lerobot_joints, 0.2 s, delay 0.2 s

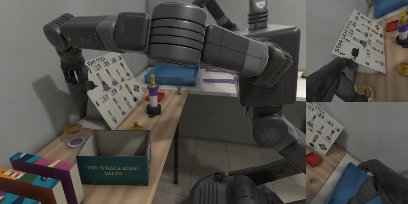R joints 133 85 -75 115 95 -101 30, 375 -402 334, 0 0 -100, 100 0 0, 96, tips 15 -12 123, 21 106 124, 4 106 125, -13 107 122, -28 104 102. L joints 126 50 -116 71 132 -63 -43, 603 298 200, -1 0 -100, -58 81 1, 77, tips 15 -1 124, 24 -93 125, 6 -93 125, -10 -40 66, -21 -39 59. Torso joints 182. Base. Camera 198 812 415, 28 -88 -39, -96 -29 -3
{"right_j1.pos": 132.9, "right_j2.pos": 85.3, "right_j3.pos": -74.5, "right_j4.pos": 115.0, "right_j5.pos": 94.9, "right_j6.pos": -101.0, "right_j7.pos": 30.2, "right_grip.pos": 100, "right_thumb_x.pos": 15.0, "right_thumb_y.pos": -12.0, "right_thumb_z.pos": 123.1, "right_index_x.pos": 21.1, "right_index_y.pos": 105.6, "right_index_z.pos": 124.2, "right_middle_x.pos": 4.0, "right_middle_y.pos": 106.3, "right_middle_z.pos": 125.3, "right_ring_x.pos": -12.5, "right_ring_y.pos": 106.7, "right_ring_z.pos": 121.6, "right_little_x.pos": -28.1, "right_little_y.pos": 104.4, "right_little_z.pos": 102.2, "left_j1.pos": 126.3, "left_j2.pos": 50.1, "left_j3.pos": -116.3, "left_j4.pos": 71.2, "left_j5.pos": 131.9, "left_j6.pos": -62.6, "left_j7.pos": -42.7, "left_grip.pos": 80, "left_thumb_x.pos": 14.7, "left_thumb_y.pos": -1.2, "left_thumb_z.pos": 124.3, "left_index_x.pos": 23.8, "left_index_y.pos": -93.1, "left_index_z.pos": 125.2, "left_middle_x.pos": 6.3, "left_middle_y.pos": -92.6, "left_middle_z.pos": 125.1, "left_ring_x.pos": -9.8, "left_ring_y.pos": -40.5, "left_ring_z.pos": 66.1, "left_little_x.pos": -21.3, "left_little_y.pos": -38.8, "left_little_z.pos": 59.5, "t1.pos": 182.1, "forward.pos": 0.0, "left.pos": 0.0, "turn_left.pos": 0.0}

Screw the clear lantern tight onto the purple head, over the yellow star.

{"right_j1.pos": 132.9, "right_j2.pos": 85.4, "right_j3.pos": -74.5, "right_j4.pos": 115.0, "right_j5.pos": 94.9, "right_j6.pos": -101.0, "right_j7.pos": 30.2, "right_grip.pos": 100, "right_thumb_x.pos": 14.9, "right_thumb_y.pos": -12.0, "right_thumb_z.pos": 123.1, "right_index_x.pos": 21.1, "right_index_y.pos": 105.6, "right_index_z.pos": 124.2, "right_middle_x.pos": 3.9, "right_middle_y.pos": 106.3, "right_middle_z.pos": 125.3, "right_ring_x.pos": -12.6, "right_ring_y.pos": 106.7, "right_ring_z.pos": 121.6, "right_little_x.pos": -28.2, "right_little_y.pos": 104.3, "right_little_z.pos": 102.2, "left_j1.pos": 120.0, "left_j2.pos": 47.4, "left_j3.pos": -118.9, "left_j4.pos": 63.6, "left_j5.pos": 129.9, "left_j6.pos": -53.3, "left_j7.pos": -37.4, "left_grip.pos": 80, "left_thumb_x.pos": 14.8, "left_thumb_y.pos": -1.3, "left_thumb_z.pos": 124.3, "left_index_x.pos": 23.8, "left_index_y.pos": -93.3, "left_index_z.pos": 125.2, "left_middle_x.pos": 6.6, "left_middle_y.pos": -92.9, "left_middle_z.pos": 125.0, "left_ring_x.pos": -9.8, "left_ring_y.pos": -40.5, "left_ring_z.pos": 66.3, "left_little_x.pos": -20.8, "left_little_y.pos": -38.9, "left_little_z.pos": 59.2, "t1.pos": 182.0, "forward.pos": 0.0, "left.pos": -0.1, "turn_left.pos": 0.0}
